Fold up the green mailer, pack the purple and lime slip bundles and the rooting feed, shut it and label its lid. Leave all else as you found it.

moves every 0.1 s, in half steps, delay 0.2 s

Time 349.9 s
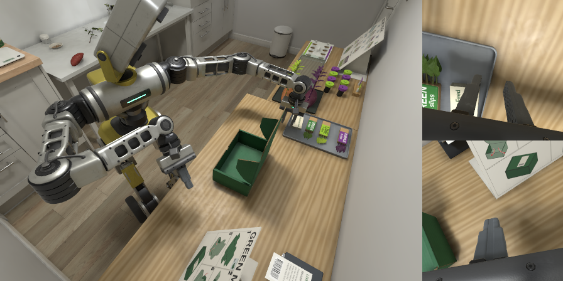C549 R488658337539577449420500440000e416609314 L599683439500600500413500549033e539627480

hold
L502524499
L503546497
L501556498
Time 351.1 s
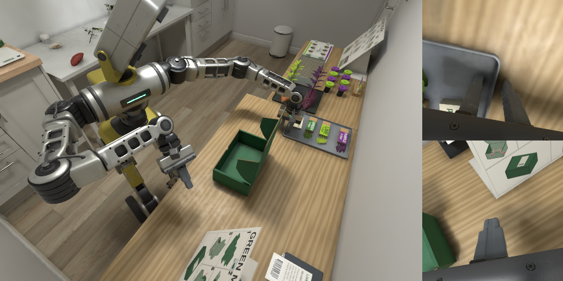C549 R488658337539577449420500440000e416609314 L599695439500600500413500549028e539630478

L500500500500500500495
hold
L500500500500500500495
hold
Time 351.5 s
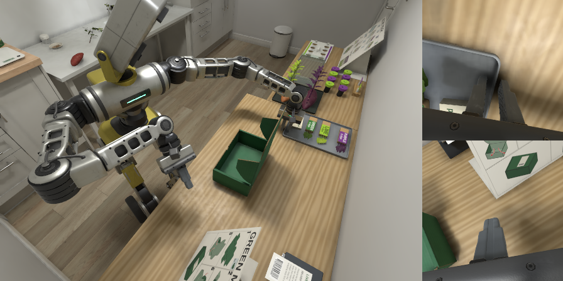C549 R488658337539577449420500440000e416609314 L599695439500600500413500549013e539630478

L500500500500500500496
hold
L500500500500500500497
hold
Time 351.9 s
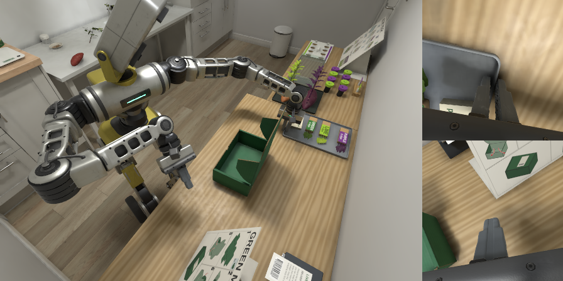C549 R488658337539577449420500440000e416609314 L599695439500600500413500549003e539630478

L498500501500500500497
L484500504
L464500510
L441500518500500500505
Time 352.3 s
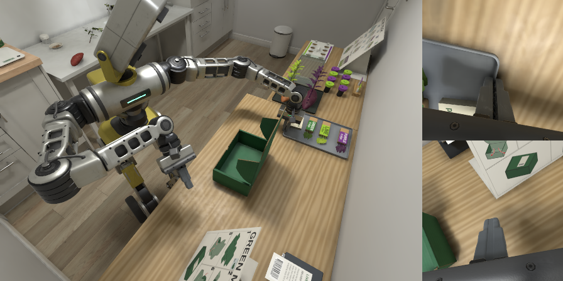C549 R488658337539577449420500440000e416609314 L598695439500600500413500549002e538630480

L421500523
L412500525
L411502527
L413502527
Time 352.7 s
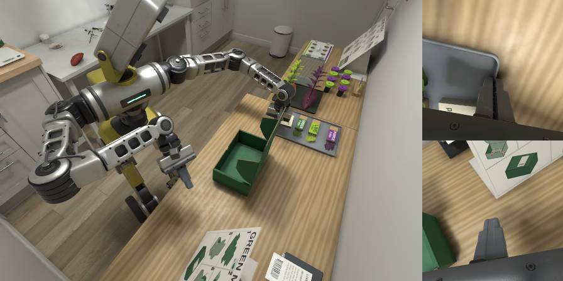C549 R488658337539577449420500440000e416609314 L582694444501600500413501549002e532626495

L411502527
L412502525
L412502525
L412502525e457478542
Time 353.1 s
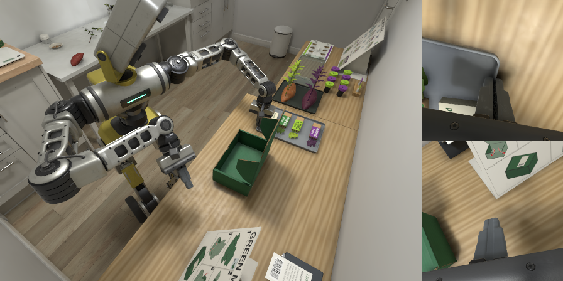C549 R488658337539577449420500440000e416609314 L563694449501600500413501549002e523620507

L416502526
L434502521
L454502514
L477502506
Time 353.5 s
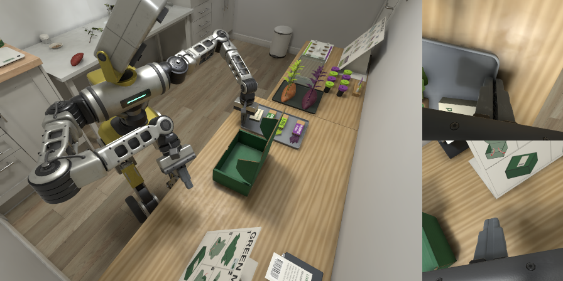C549 R488658337539577449420500440000e416609314 L544694455501600500413501549002e513615515

hold
L500502500499500502500
hold
L500502500499500502523
hold
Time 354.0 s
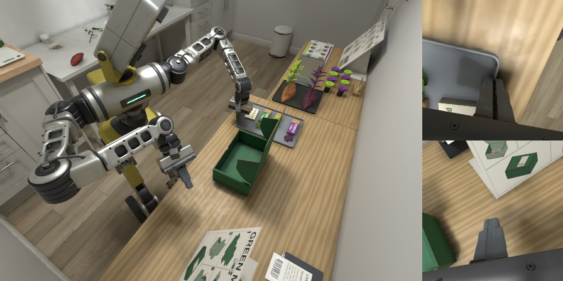C549 R488658337539577449420500440000e416609314 L542694455500600500413500549002e512614516

hold
hold
L503492497500500500525
L517462492
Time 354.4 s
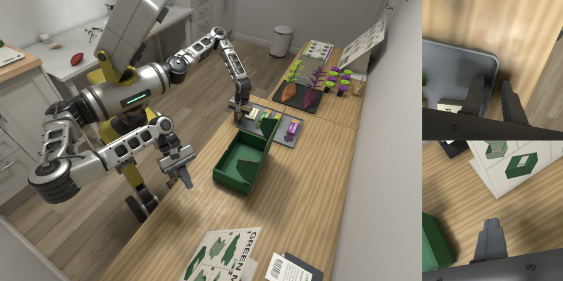C549 R488658337539577449420500440000e416609314 L542695455500600500413500549025e512614516

L535434487
L560442478
L583464470
L598478472
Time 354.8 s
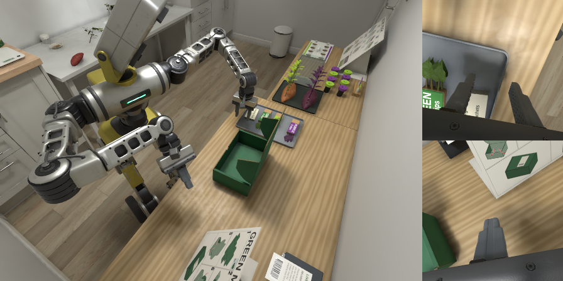C549 R488658337539576449420500440000e416609314 L552683452500600500413500550050e515615514

L600484477
L601490481
L602492483
L604492484
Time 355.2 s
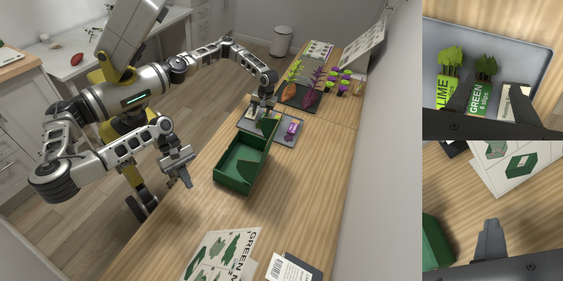C549 R488658337539576449420500440000e416609314 L571680447499600500413499549050e526622503

L604490484
L604492484501500496500e543514416
L600494485e541506406
L585512487e533506407
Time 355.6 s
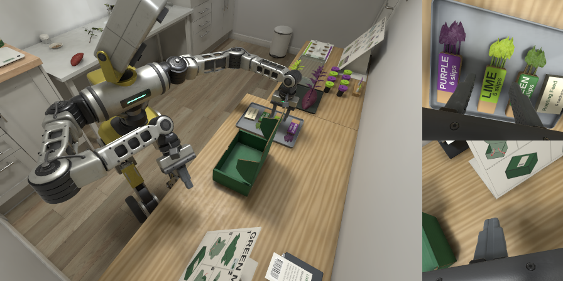C549 R488658337539576449420500440000e416609314 L594678444499600499413499549050e536627486

L565536490
L540532497
hold
hold
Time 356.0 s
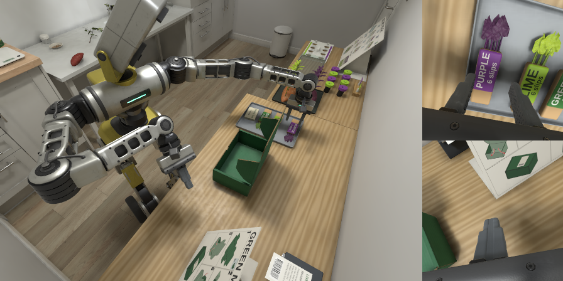C549 R489658337539577449420500440000e416609314 L608683441499600499413499549050e541628469

hold
hold
hold
L502524499
L504544495
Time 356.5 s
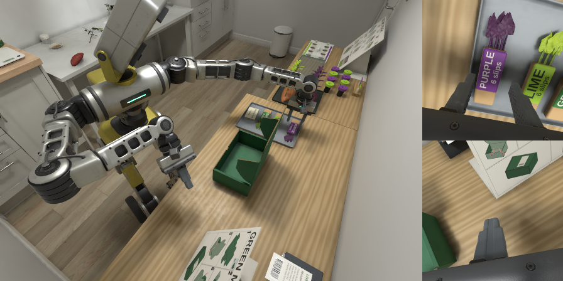C549 R488658337539577449420500440000e416609314 L608683441500600500413500549050e541628469

L504540495
L500526500
L495514503
L492508506
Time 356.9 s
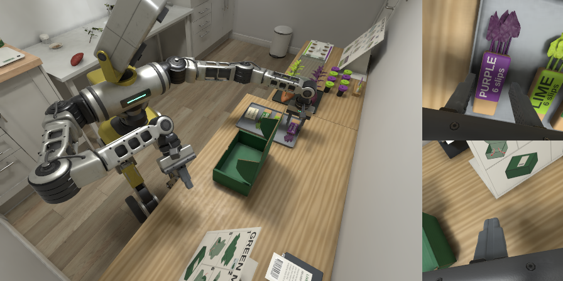C549 R488658337539577449420500440000e416609314 L609690441500600500413500549050e541631467

L495512505
L498518501
L500514500
hold
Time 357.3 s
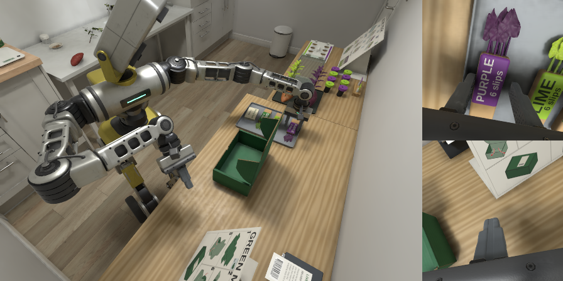C549 R488658337539577449420500440000e416609314 L607693442500600500413500549050e541633469

hold
L500498500500500500486
hold
L500500500
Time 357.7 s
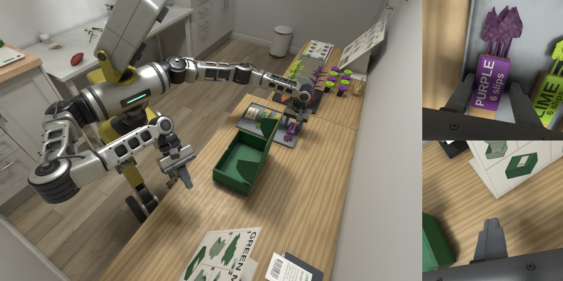C549 R488658337539577449420500440000e416609314 L607695442500600500413500549050e541633469

hold
L500494500
L500464500
L500430500
L500416500
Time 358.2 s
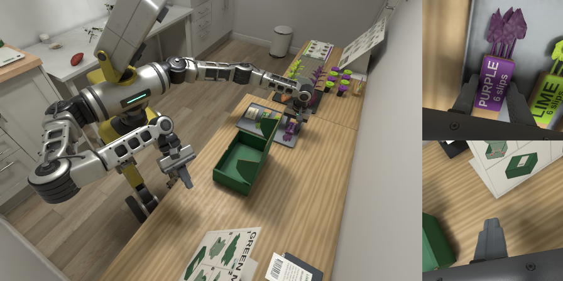C549 R489658337539577449420500440000e416609314 L608691442500600500413500549039e541632469

L500420500
L499452502
hold
L500500500
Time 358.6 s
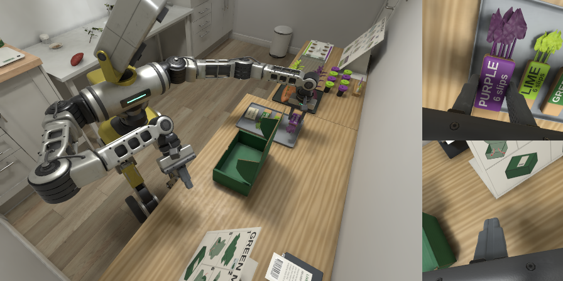C549 R488658337539576449420500440000e416609314 L607676442500600500413500549039e541626470

hold
L496498499
L471492500498500499500
L444484501497500497500
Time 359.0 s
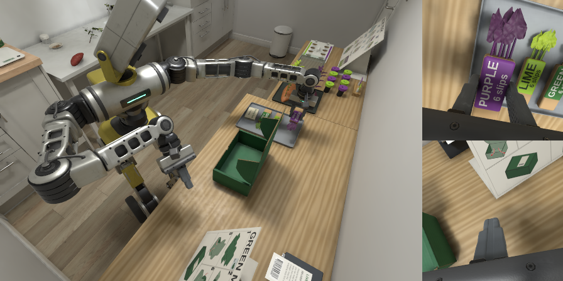C549 R488658337539577449420500440000e416609314 L607675442500600500413500549039e541626471

L427478502497500495500
L412476502497500495500
L402474501497500495500
L399470503495500496500
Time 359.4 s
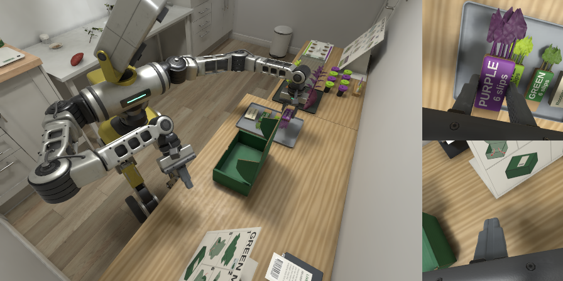C549 R489658337539577449420500440000e416609314 L589670442505600498413505549039e535625489

L399470503495500496500
L399472503495500496500
L399470503497500497500
L399470503497500495500e460488545
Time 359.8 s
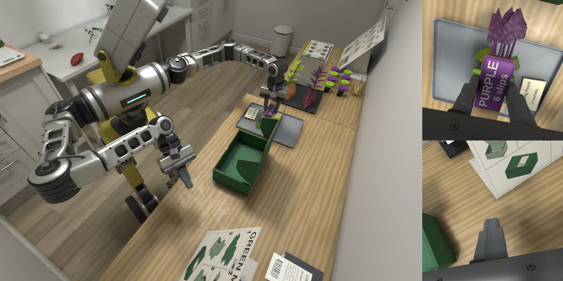C549 R488658337539577449420500440000e416609314 L570665442509599495413510549039e525620504

L401472497495500495500e462494537
L404474487495500496500e474498524
L411482468497500497500
L431496437497500495500
